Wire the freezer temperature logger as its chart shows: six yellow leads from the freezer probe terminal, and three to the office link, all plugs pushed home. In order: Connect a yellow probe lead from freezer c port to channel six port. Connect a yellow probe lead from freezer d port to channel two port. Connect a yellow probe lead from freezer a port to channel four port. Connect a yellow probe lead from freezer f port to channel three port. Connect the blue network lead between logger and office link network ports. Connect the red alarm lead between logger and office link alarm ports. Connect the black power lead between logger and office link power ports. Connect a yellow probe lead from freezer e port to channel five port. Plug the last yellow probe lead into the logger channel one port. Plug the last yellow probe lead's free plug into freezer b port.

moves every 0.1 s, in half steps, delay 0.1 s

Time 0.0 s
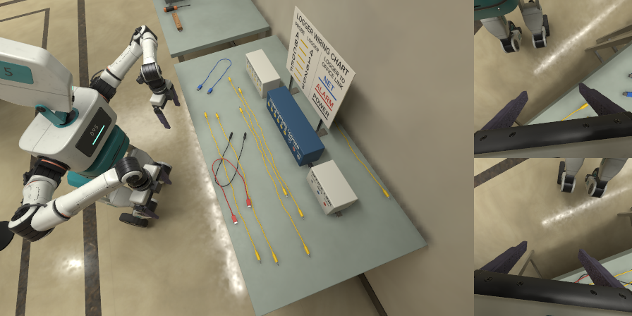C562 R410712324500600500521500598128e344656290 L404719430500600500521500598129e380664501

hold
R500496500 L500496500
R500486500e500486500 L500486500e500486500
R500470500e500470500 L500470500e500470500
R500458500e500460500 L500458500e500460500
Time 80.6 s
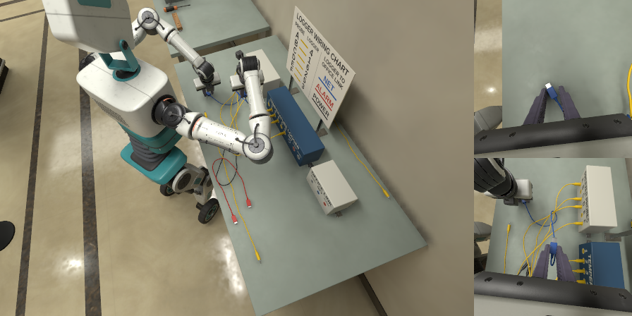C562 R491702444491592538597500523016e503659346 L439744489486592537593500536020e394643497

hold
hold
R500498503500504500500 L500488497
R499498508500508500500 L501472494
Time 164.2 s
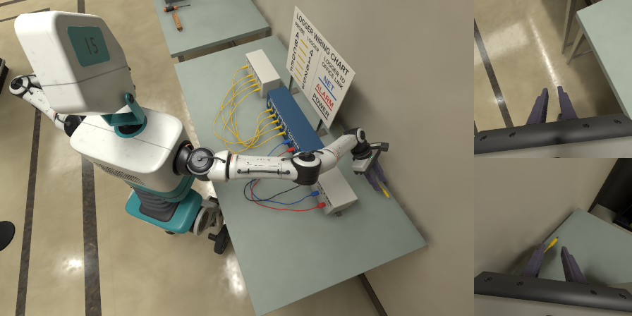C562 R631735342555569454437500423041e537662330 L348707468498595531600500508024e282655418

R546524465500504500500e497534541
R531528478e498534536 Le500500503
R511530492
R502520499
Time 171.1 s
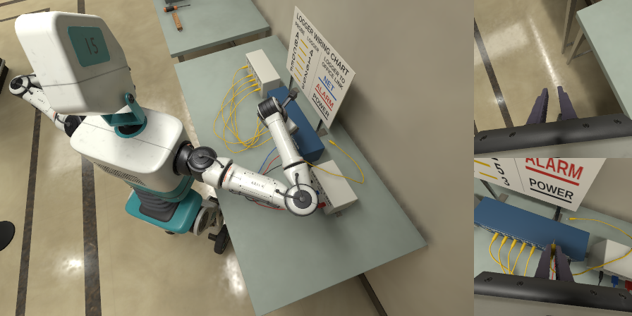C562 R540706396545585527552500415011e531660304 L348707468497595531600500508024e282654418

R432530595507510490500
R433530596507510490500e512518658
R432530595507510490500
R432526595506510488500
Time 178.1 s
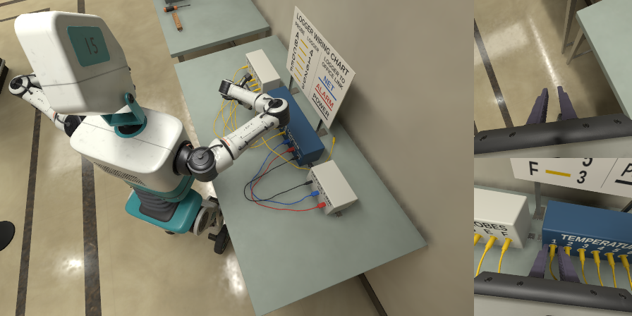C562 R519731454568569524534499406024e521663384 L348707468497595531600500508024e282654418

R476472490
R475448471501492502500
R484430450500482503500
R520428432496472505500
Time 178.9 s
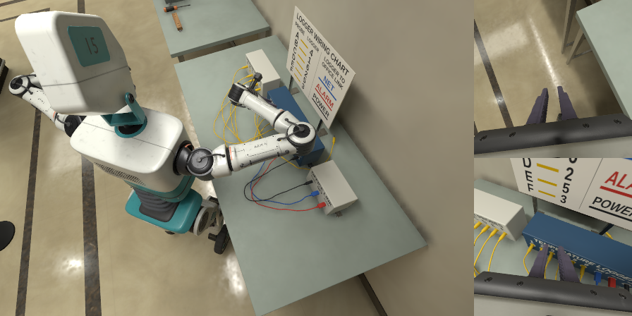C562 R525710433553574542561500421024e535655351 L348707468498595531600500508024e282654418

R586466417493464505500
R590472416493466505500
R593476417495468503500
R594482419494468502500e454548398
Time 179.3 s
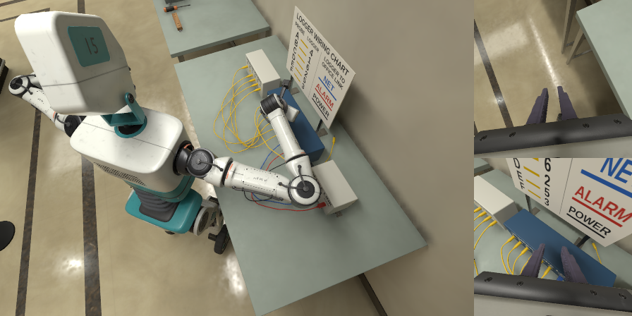C562 R544702415537577551580501440041e534662311 L348707468498595531600500508024e281654418

R597488419494468502500
R599500425494466502500
R602514430491462501500
R604532443490458500500
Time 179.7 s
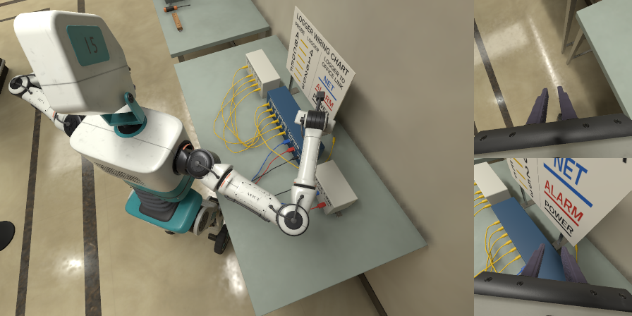C562 R565701397522580556593501462041e525670294 L348707468498595531600500508024e281654418

R602550460490456500500e521488534
R590568478490458500500e532482556
R578578496492460499500
R563582509492464499500
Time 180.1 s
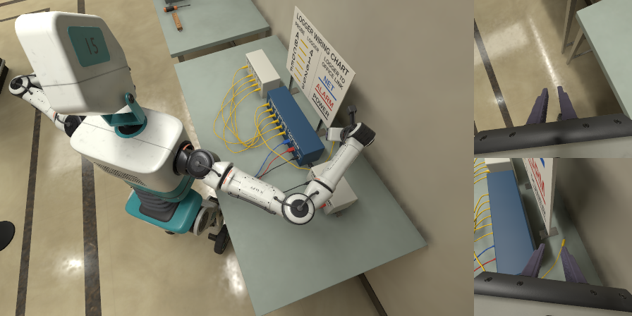C562 R586712390502584555600502494041e529668300 L348707468498595531600500508024e281654418

R552584517492468499500
R542578522492472496500
R531560520494478495500
R519540513496486498500
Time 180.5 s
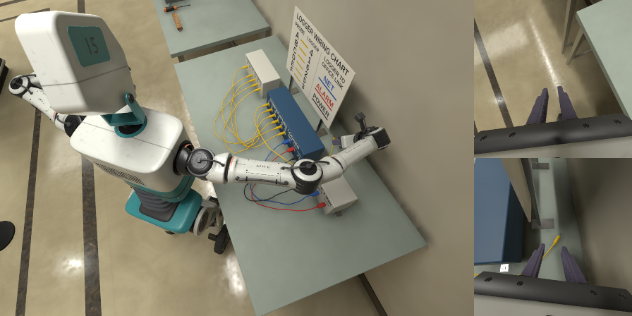C562 R596729394490586550599501517041e536661322 L348707468497595531600500508024e282654418

R509520506
hold
hold
R498506514495500496500
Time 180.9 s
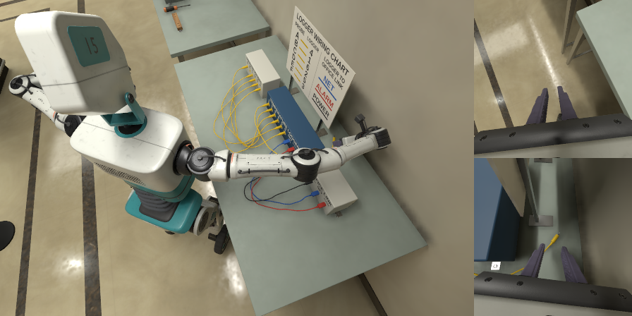C562 R598733395489587549598501521041e537662333 L348707468497595531600500508024e282654418

R495514531489498495500
R492528545487496495500
R494540546484496494500
R495540531488498496500
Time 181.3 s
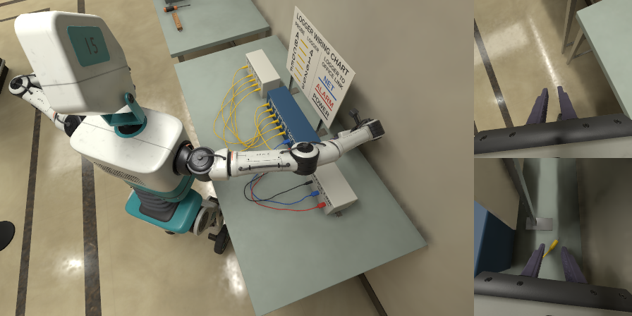C562 R597737402491590542597500523041e537662338 L348707468497595531600500508024e282654418

R498534511
R500522500
R500510500502500499460
hold
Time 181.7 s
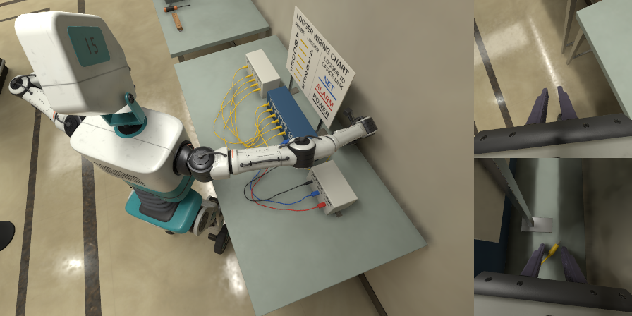C562 R596743405491592538597499523041e537665345 L348707468497595531600500508024e282654418

hold
hold
hold
R500502500
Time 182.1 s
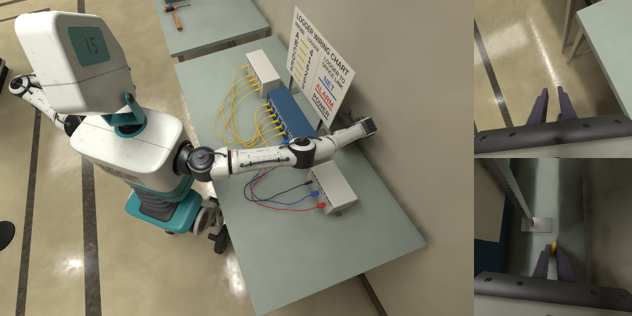C562 R596743405492592538597499523012e537665344 L348707468497595531600500508024e282654418

R502500499
R505490489503500500500
R510476476507500503500
R514454458512500504500
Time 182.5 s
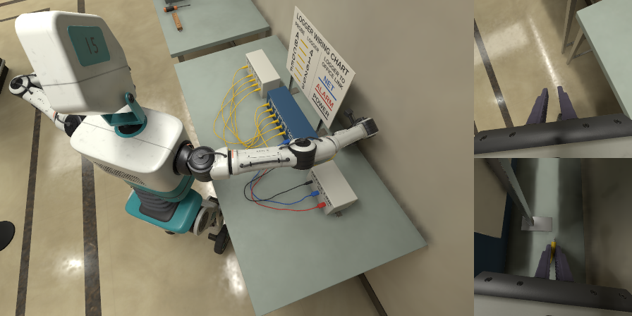C562 R597742403492591540597499523011e537665344 L348708468497595531600500508024e282654418

R518438446515500504500
R515424438513502505500
R510414441506506505500
R499402450495508503500
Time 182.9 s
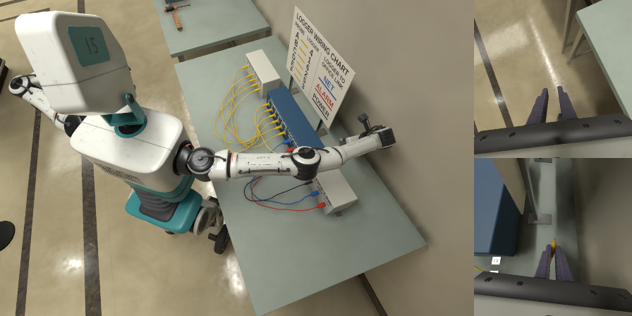C562 R600730393490587548597499522011e538662334 L348707468497595531600500508024e282654418

R484392457485512503500
R465392461479516505500
R445404463477520506500
R423436471481522508500
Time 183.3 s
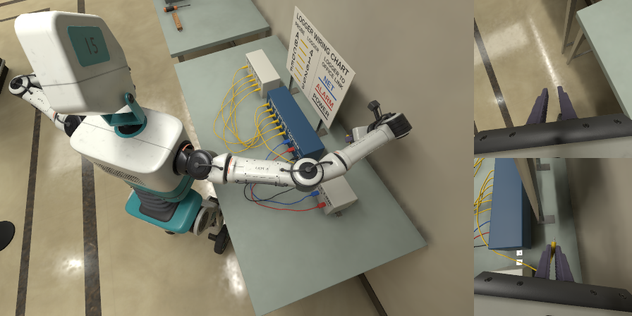C562 R595705382492591540599504511011e536657322 L348707468497595531600500508024e282654418

R406468478485524510500
R390490483491524511500
R378504486495524513500
R371512488498524514500e471560445
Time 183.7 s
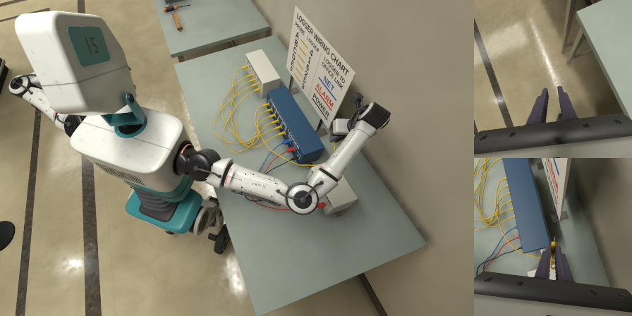C562 R575698377493594533599510492011e532665308 L348707468497595531600500508024e282654418

R370514489498524514500
R370516496499524516500
R370516506499524516500
R374516526500524514500
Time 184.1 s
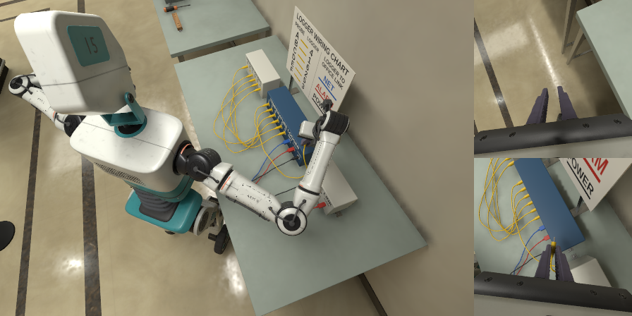C562 R547701375492594533595518473011e525676296 L348707468497595531600500508024e282654418

R379516544503524515500
R387518563505522514500
R396518578505522511500
R400516588507522510500
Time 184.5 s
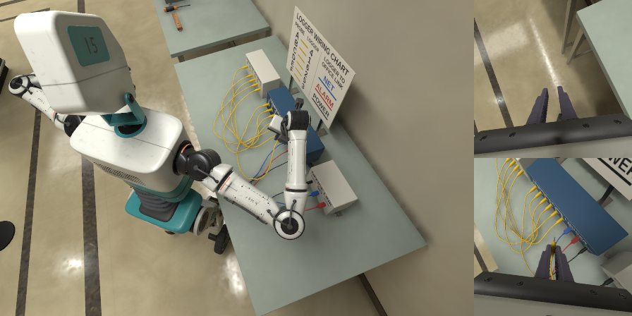C562 R523705386491592537587526457011e524677293 L348707468497595531600500508024e282654418

R403516588509522509500e534460552
R403518588509522509500
R404516590509522509500
R403518591509520509500
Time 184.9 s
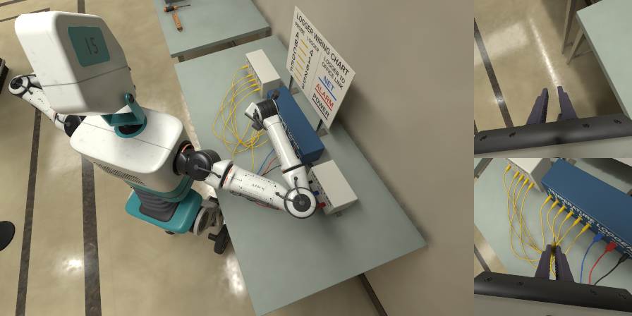C562 R503708405494590543577532445011e531667305 L348707468497595531600500508024e282654418

R403518591509520509500
R406518589509522509500e508424643
R410520591509522506500
R417520598509522506500
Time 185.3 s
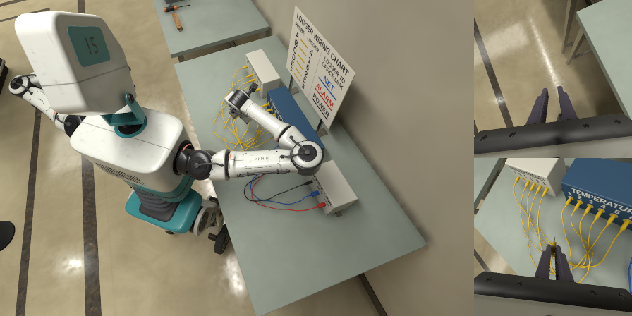C562 R484711425498587550565539435011e537651332 L348707468497595531600500508024e282654418

R426522604510520507500
R443520609509520506500e451484635
R458522613509520506500e445496620
R476522618508520504500e448506600
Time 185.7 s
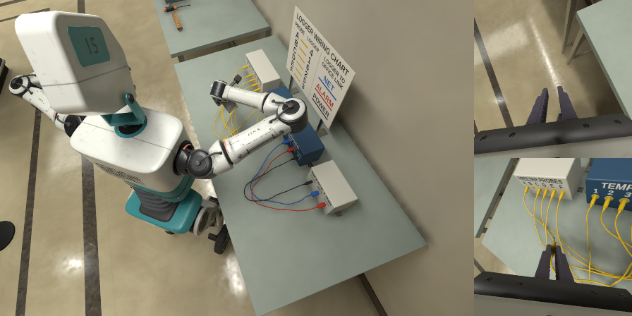C562 R471715448504583555553545428011e529642364 L348707468497595531600500508024e282654418

R490522617508518504500e450516585
R502522616507516503500e452522573
R509520616508516501500e451526566
R512520617508516501500e450526560
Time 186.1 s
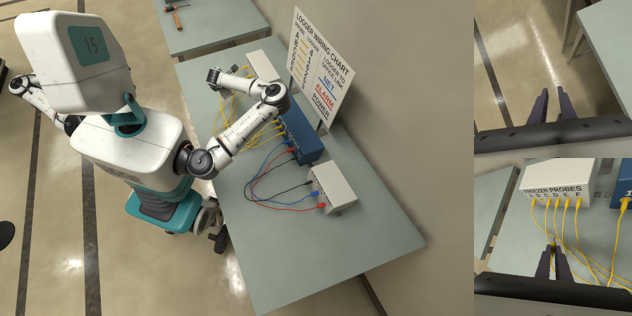C562 R471718474511581558542549424011e518645383 L348707468497595531600500508024e282654418

R514522617507514503500e446528558
R516524613507514503500
R517526611508514501500
R524538593507512500500
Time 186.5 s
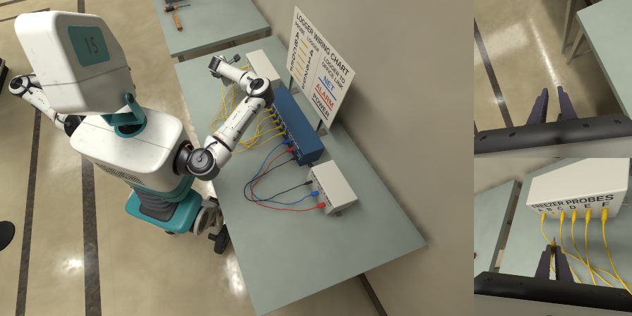C562 R475722499517578561533554422011e507650396 L348707468497595531600500508024e282654418

R534550569504508499500
R536550543
R528544522
R516530508
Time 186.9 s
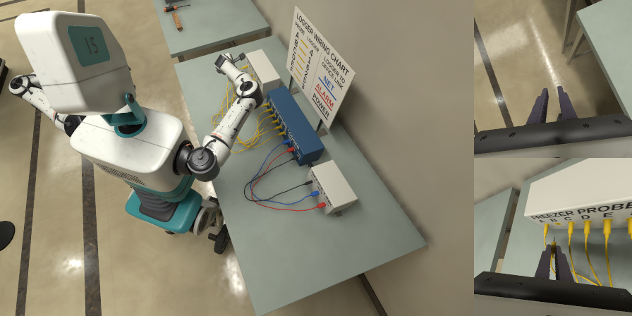C562 R483731512520576562529555422011e498660403 L348707468497595531600500508024e282654418

hold
R500504500
hold
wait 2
R507498503
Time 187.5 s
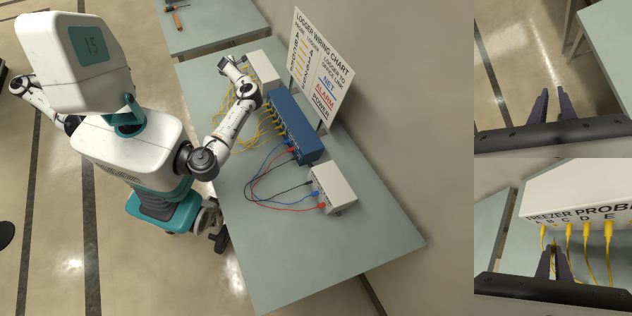C562 R484733513520576562529556422011e497663403 L348707468497595531600500508024e282654418

R517496507501502502500
R527496510500502503500
R530496511
R527496510
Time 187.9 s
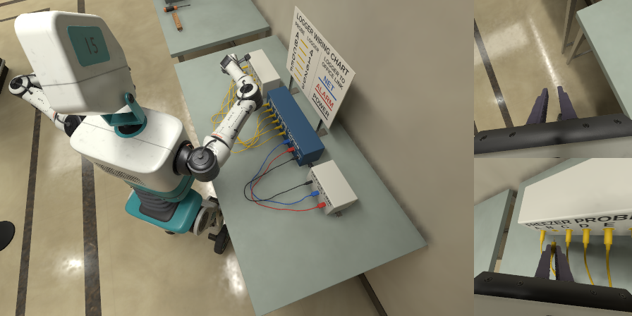C562 R488733514520576561528556422011e497663403 L348707468497595531600500508024e282654418

R523498508
R523500508
R527500508502502499500
R532496507
